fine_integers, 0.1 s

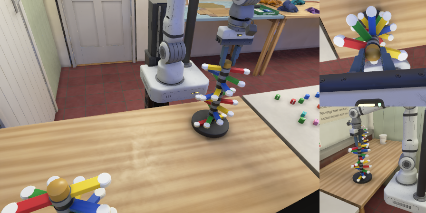R 421 70 1199, 0 0 -100, -12 -99 0, 31. Base. Camera 983 -379 1522, -73 26 -63, 30 95 5
42137,6962,119900,-31352,1953,38,3111,0,0,0

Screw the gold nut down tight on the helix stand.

42141,6964,119833,-30702,6632,37,2612,4,1,0
